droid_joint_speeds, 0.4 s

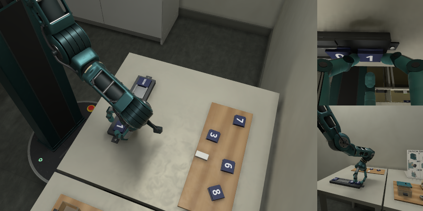R joints 10 24 58 27 -107 110, 375 -38 794, -59 -13 -80, -19 -94 29, 38, tips 0 -30 153, 26 15 153, -19 11 151. Torso joints 735. Camera 773 -390 1606, -32 49 -81, 83 55 0

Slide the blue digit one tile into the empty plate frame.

[-0.06, -0.04, 0.06, 0.03, 0.01, 0.07, 0.85, 0.000, 0.000, 0.000, 0.000, 0.000, 0.000, 0.000, 0.000, 0.000, 0.000]
